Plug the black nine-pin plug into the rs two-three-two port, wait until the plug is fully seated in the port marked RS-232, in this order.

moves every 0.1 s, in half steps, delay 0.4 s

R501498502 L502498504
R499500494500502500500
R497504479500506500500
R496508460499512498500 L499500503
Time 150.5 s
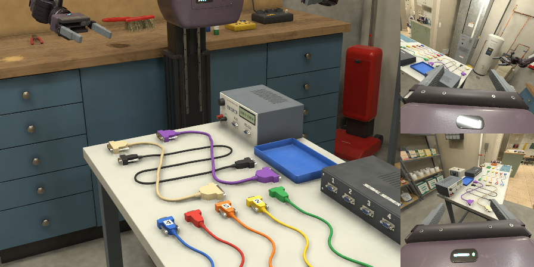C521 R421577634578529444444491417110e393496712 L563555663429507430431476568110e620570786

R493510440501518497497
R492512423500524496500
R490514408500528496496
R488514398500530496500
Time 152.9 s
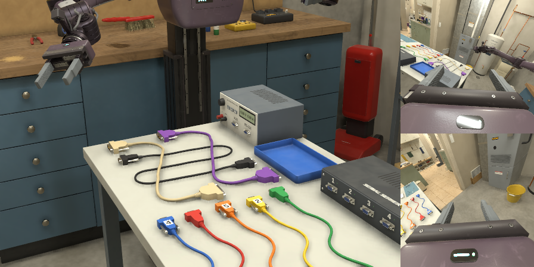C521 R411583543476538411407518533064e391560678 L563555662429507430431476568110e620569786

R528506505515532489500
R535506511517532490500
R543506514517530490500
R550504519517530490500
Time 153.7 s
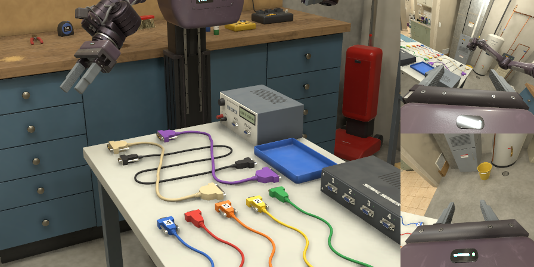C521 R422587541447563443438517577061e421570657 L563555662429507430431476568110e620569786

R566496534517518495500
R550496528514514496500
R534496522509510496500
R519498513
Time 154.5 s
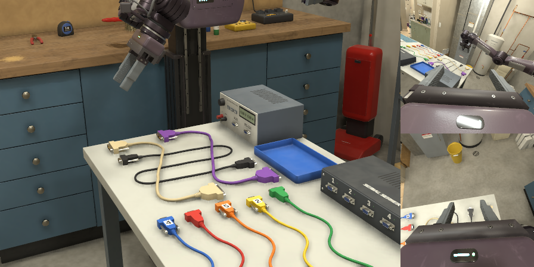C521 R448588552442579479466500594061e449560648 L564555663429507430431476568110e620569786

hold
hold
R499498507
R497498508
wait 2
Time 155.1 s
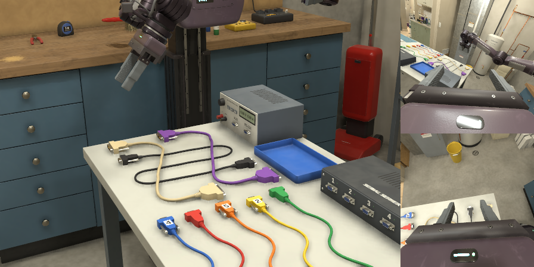C521 R448588552442579479466500594061e450559648 L564555663429507430431476568110e620569786

hold
R500502504 L499502503
R500512504e508506499 L500512504e499516494
R500526504e508522499 L500526504e500532496
R500538504e506534499 L499538503e499544494
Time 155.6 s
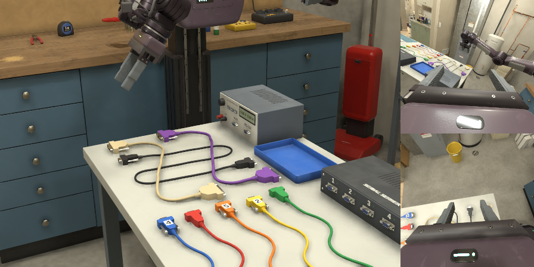C521 R448588553442579479466500594061e449560648 L564555663429507430431476568110e620569786

R499546503e506538499 L499546503e498544496
R497546503e506536499 L499548503e499542498
R498540505e506534499 L500542504e500542496
R498536505e506534499 L500536504e499544494
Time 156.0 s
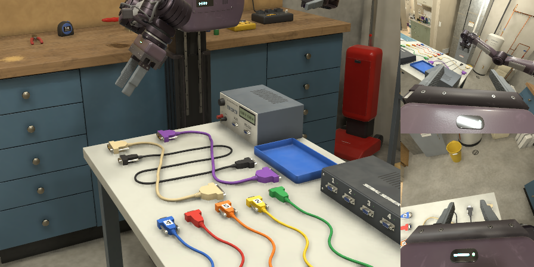C521 R448592553442579479466500594061e449563648 L564559663429507430431476568110e620572787

R498536505e506534499 L500536504e499542494
R500538504e506532499 L499536503e499542494
R499536503e508530499 L499536503e500540496
R499536503e508532499 L499538503e500540496
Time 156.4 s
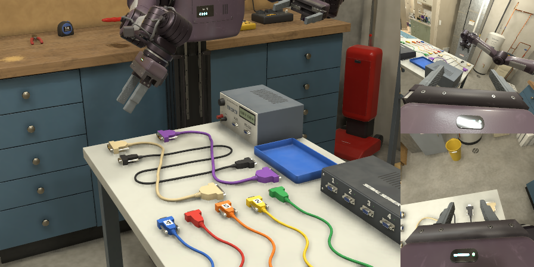C521 R448602553442579479466500594061e449573648 L564570663429507430431476568110e620581787

R500536504e506532499 L499536503e500542496
R500536504e506532499 L499534503e499540494
R498532505e506528499 L500532504e500538496
R498526505e507526497 L500526504e501538493
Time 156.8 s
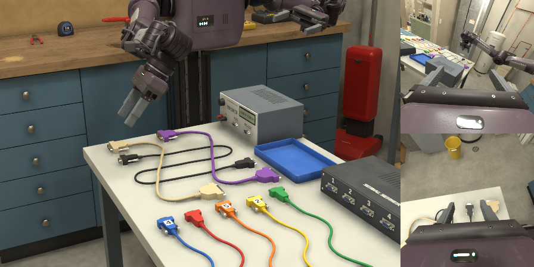C521 R448611553442579479466500594061e449581648 L564578663429507430431476568110e620590787

R499514503e507518497 L499514503e502530490
R499502503
hold
hold
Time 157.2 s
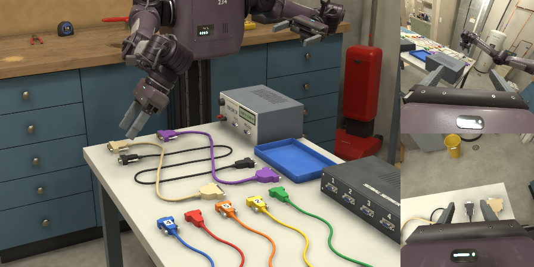C521 R448619553442579479466500594061e449590648 L564586663429507430431476568110e620598787

hold
hold
R498512505
R499526507
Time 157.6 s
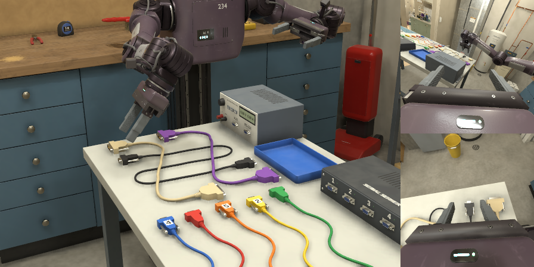C521 R448620553442579479466500594061e449593648 L564587663429507430431476568110e620602786

R494540507
R493548505500500500500
R493548505
R493540505
R493530503
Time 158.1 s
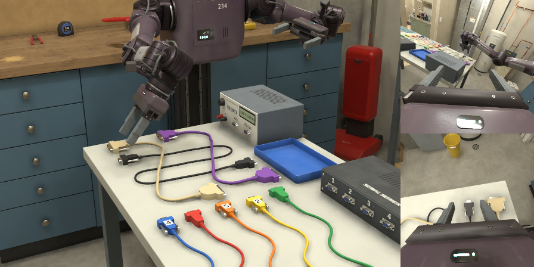C521 R448623553442579479466500594061e449594648 L564587663429507430431476568110e620602786

R495520502
R496510502
hold
R500498504
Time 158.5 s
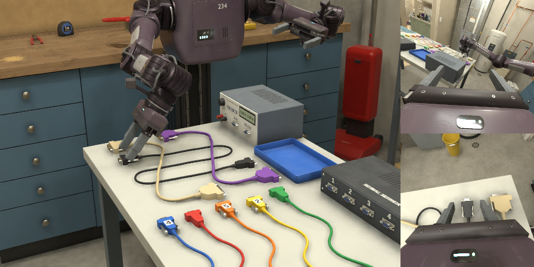C521 R447633553442579479466500594061e448599649 L564587662429507430431476568110e620602786

R500498504500500500460
R498498505500500500460
R500498504500500500460
hold
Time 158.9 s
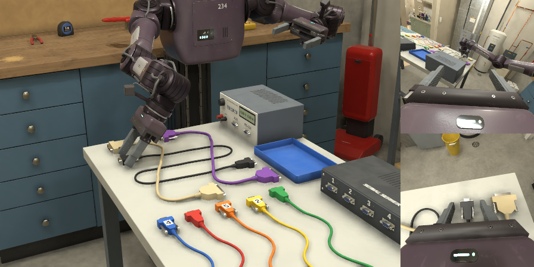C521 R446636553442579479466500594061e448599650 L564587662429507430431476568110e620602786

hold
R499498503500500500460
R497498503500500500468
hold
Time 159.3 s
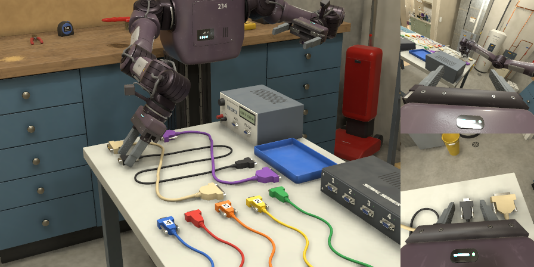C521 R446636553442579479466500594053e448600650 L564587662429507430431476568110e620602786

hold
R500500504
hold
hold
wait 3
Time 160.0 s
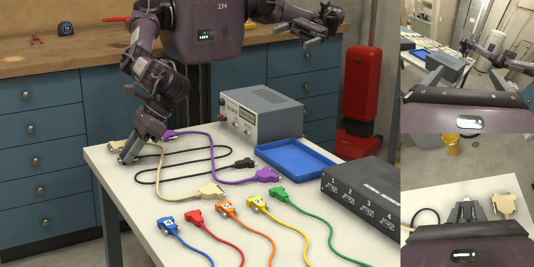C521 R446636553442579479466500594031e448599650 L564587663429507430431476568110e620602786

Re508482494
Re512472493
Re514470492
Re514468492
Re516464491
R499498503e521460493
R496488502500498500500e513470494
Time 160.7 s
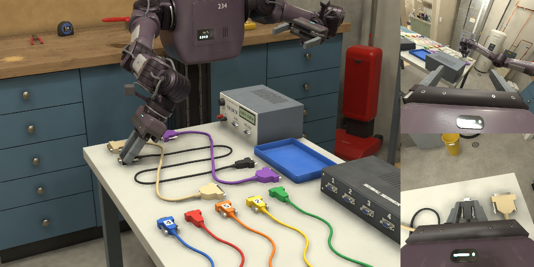C521 R446636553442579479466500594031e448597649 L564587663429507430431476568110e620602786

R493476499500496500500
R479472492500488500500
R465478480498480501500
R452488471497472503500
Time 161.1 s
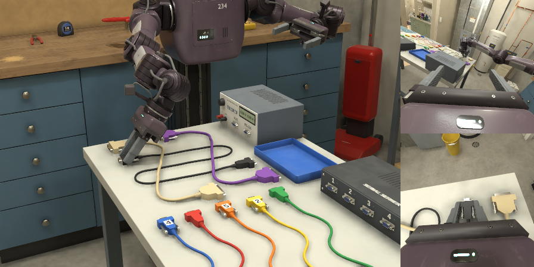C521 R446636553442579479466500594031e451590647 L564587663429507430431476568110e620602786

R448494466498466505500
R447496464497464503500
R449496464495464504500
R451496463495464504500
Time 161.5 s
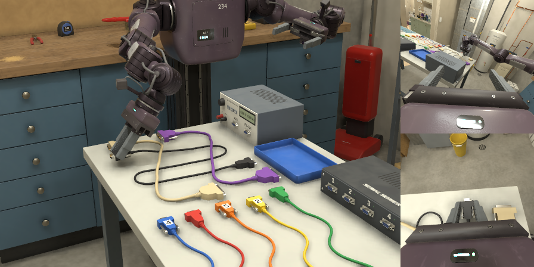C521 R441631549444578472455500589031e448587647 L564587663429507430431476568110e620602786

R457496462495464502500
R471494458495464502500
R490494452495462502500
R516492458493462503500
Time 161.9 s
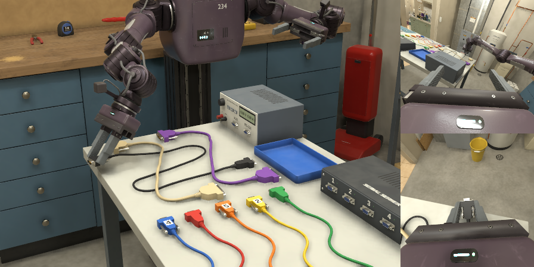C521 R429631540451575456432499574031e437588648 L563587662429507430431476568110e620602786

R544492472493464503500
R558494483495464502500
R563494490496462500500
R561496495496462500500
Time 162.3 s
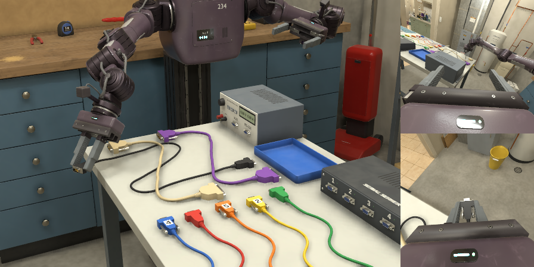C521 R424631530464573441414500552031e433586649 L563587662429507430431476568110e620602786

R560496497496464500500
R559494500498464501500
R560496502500462500500
R562496507499464498500
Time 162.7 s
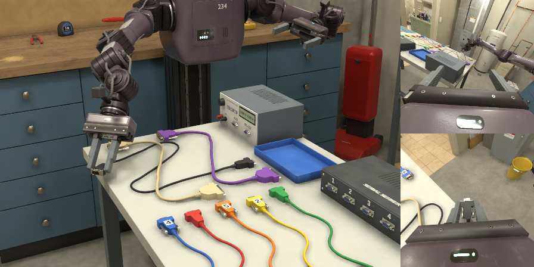C521 R437630525482570431403500525031e431587649 L563587662429507430431476568110e620602786

R560494513497464499500
R557496516500462500500
R555496520502464499500
R555496526502464499500
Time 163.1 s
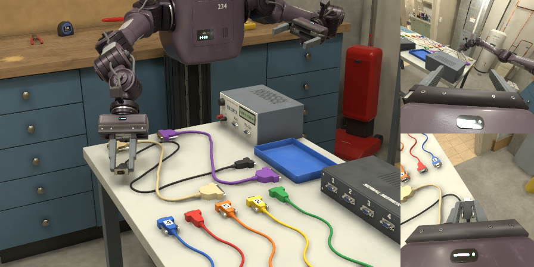C521 R451630525502569427400500497031e431588649 L563587662429507430431476568110e620602786

R555496530500462500500
R550496533502462499500
R547496536503464501500
R545498541503464501500
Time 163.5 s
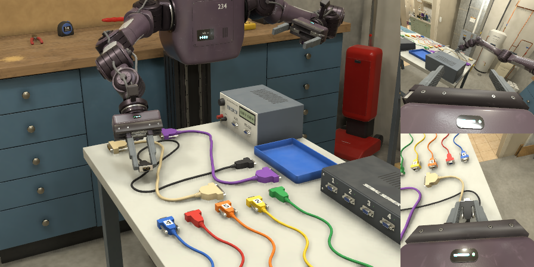C521 R464629528522569431405500469031e431587649 L563587662429507430431476568110e620602786

R543498542503464503500
R539498544503464503500
R537498549503464503500
R533498551503464503500
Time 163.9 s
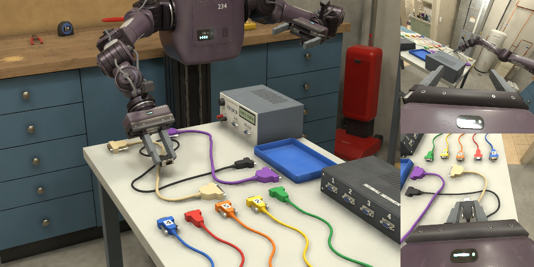C521 R475629534541570441418500443031e432586649 L563587662429507430431476568110e620602786

R535498550503462503500 L500498504
R535500550503462503500e561458490
R533498551502464505500e558462494
R531496550502466505500e551472497
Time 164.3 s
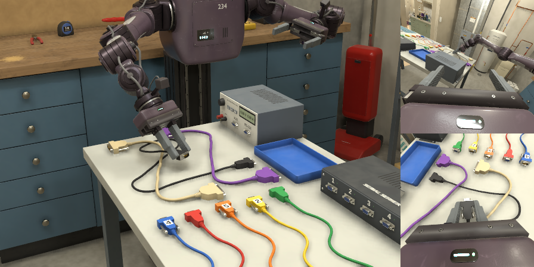C521 R483629544554572456437500422031e434583648 L564587662429507430431476568110e620602786

R532496552502464504500e535480500
R530498552502464504500
R528500553502464505500
R530502552502462505500
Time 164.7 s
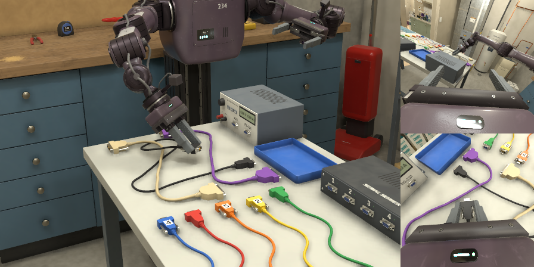C521 R491629553562574474461499408031e445576646 L564587662429507430431476568110e620602786

R531502550502464504500
R531504545501464502500
R531504541499464503500
R530502533499470503500
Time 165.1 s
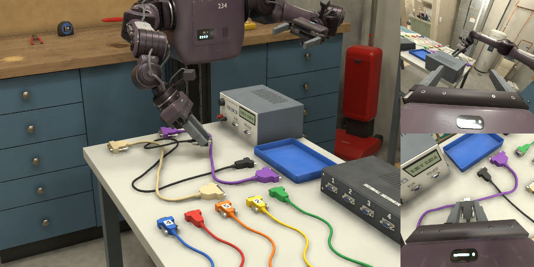C521 R498629563564577493489500401031e450571646 L563587663429507430431476568110e620601786

R527504525501476502500
R524506520500484500500
R522504514500492500500
R513502510
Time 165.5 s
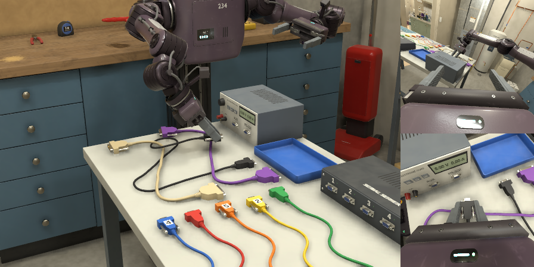C521 R505630572561578510517500401031e454569647 L564587663429507430431476568110e620601786

hold
hold
hold
R502498504499496498500
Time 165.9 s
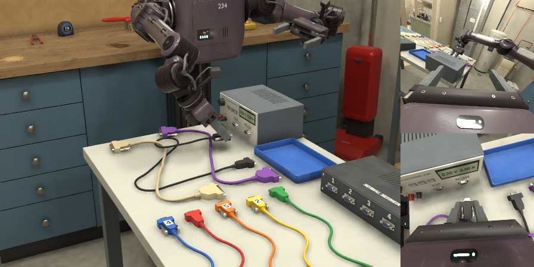C521 R511631575559579517527501404031e459569647 L564587663429507430431476568110e620601786

R505498507499492498500
R510498507500488500500
R511496506498486501500
R513498510500484500500
R511498510500486500500
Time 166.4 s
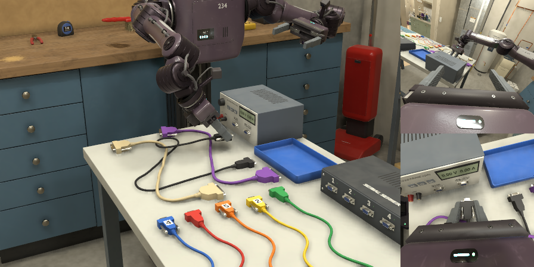C521 R511631575559578518528500404031e460570647 L564587663429507430431476568110e620601786

R512500512500490500500
R512496512499496498500e503502501
R512498512e496492500
R509496511e496492500
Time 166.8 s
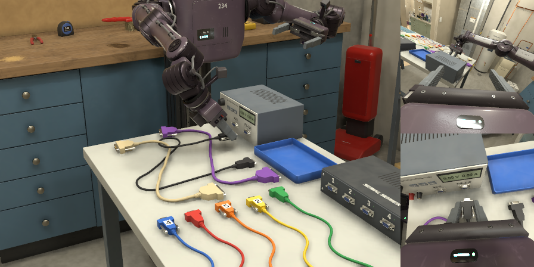C521 R514631575557579524538500408031e465574648 L564587663429507430431476568110e620601786

R507498510e497496499
R506498508e496498502
hold
R499498507
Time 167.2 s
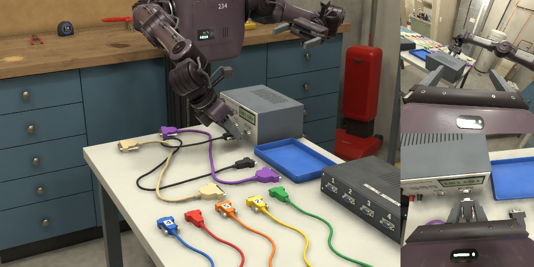C521 R517631577556579526542500409031e466574648 L564587663429507430431476568110e620602786

hold
hold
hold
hold
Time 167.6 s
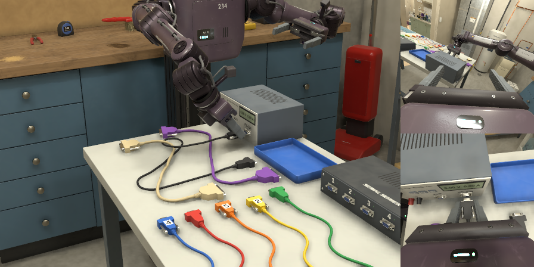C521 R519631577556579526542500409031e464572648 L564587663429507430431476568110e620602786

hold
R496498506
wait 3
R500498509
R502498510
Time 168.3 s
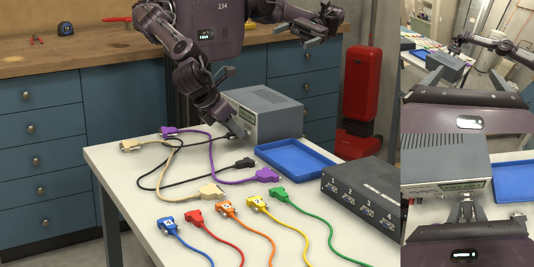C521 R519631577556579526542500409031e464571648 L564587663429507430431476568110e620602786

R503498507
R503498507
R504498509
R507498510
R509498511500498500500
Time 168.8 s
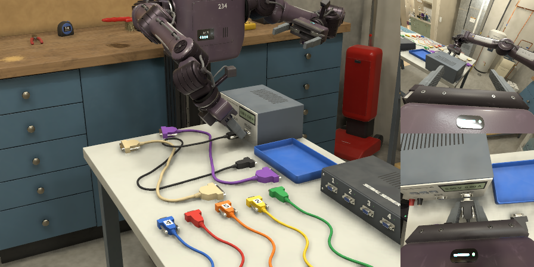C521 R519631578556579526542500409031e463570648 L564587663429507430431476568110e620602786

R512498512
R515498515
R520498515
R523498518
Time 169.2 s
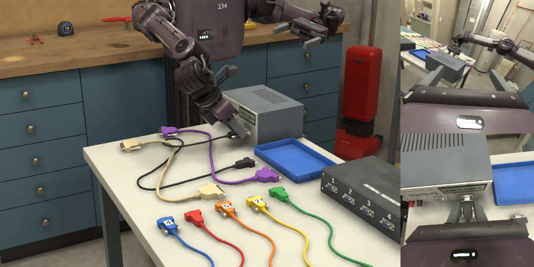C521 R520631578556579526542500409031e463570648 L564587662429507430431476568110e620602786

R526498519
R529500520
R529500520
hold
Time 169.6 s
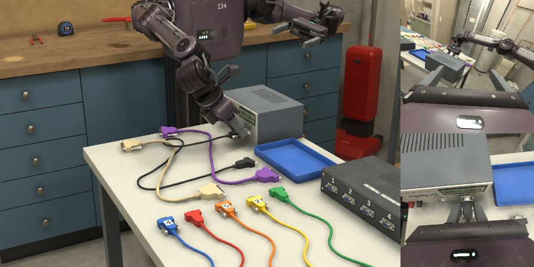C521 R521631578555579525542500409031e464569648 L563587662429507430431476568110e620602786

hold
R518498516
R512498512
R504498509
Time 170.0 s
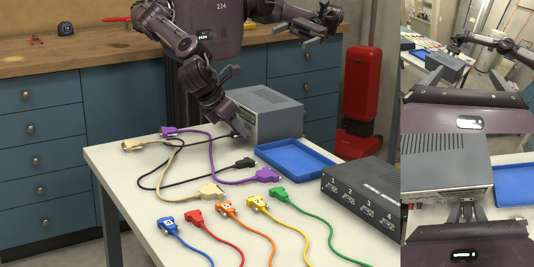C521 R521631579555580525542500409031e464568648 L563587662429507430431477568110e620601786

R496498506
R495498504
R493498503
R491498504
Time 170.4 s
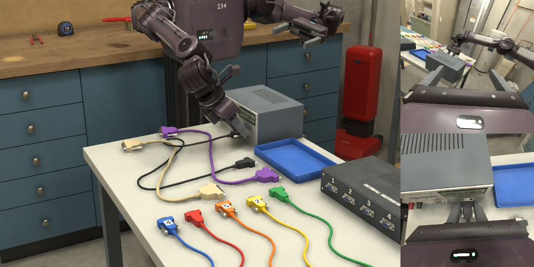C521 R521631579555579526542500409031e464569648 L564587663429507430431476568110e620601787

hold
hold
hold
R493498503
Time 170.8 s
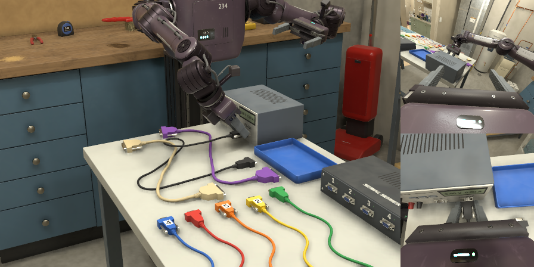C521 R521631579556579527543500410031e464570648 L564587663429507430431476568110e620602786

R493498505500500500529
R496498506
R496498506
hold
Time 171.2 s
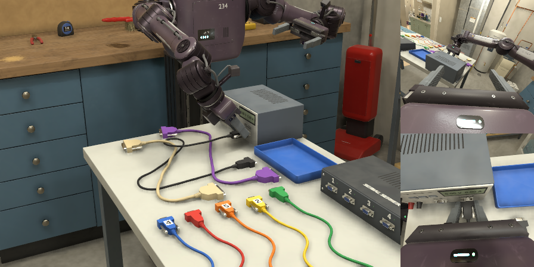C521 R521631579556578526543500410031e463569648 L564587662429507430431476568110e620602786

hold
R498500505
R497498503 L499500503
R492490501
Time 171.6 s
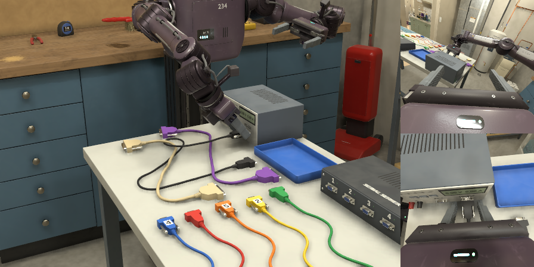C521 R521631579556578526542500409055e463569648 L563587663429507430431476568110e620602786

R482478499500500500540
R471464500500500500540
R464456503500500500540e487480501 L499498503
R458450523500502500540e462450504
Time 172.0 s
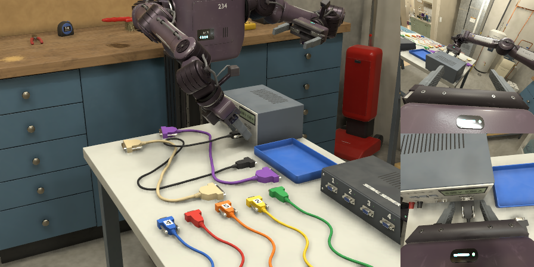C521 R521630579556578527543500410060e463570648 L564587663429507430431476568110e620602786

R452450550500502500531e432428510
R450450564
R452456565500498500500
R462462556
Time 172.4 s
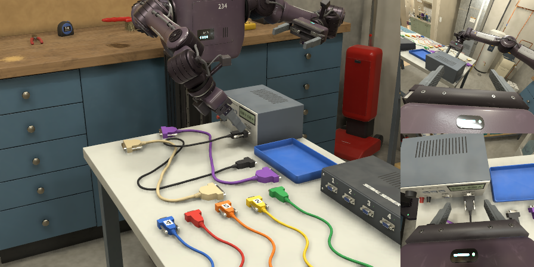C521 R515623578556579526543500409087e461565648 L564587662429507430431476568110e620602786

R470470546
R478480534
R486486522
R492492512
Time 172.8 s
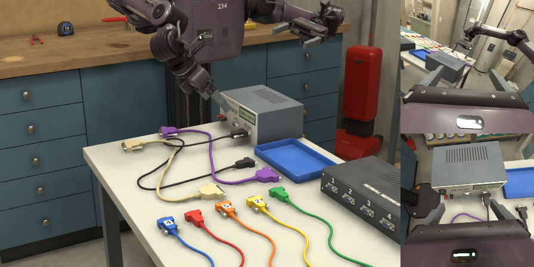C521 R505612591557578526542499409110e441550652 L563587663429507430431476568110e620602786

hold
hold
hold
hold
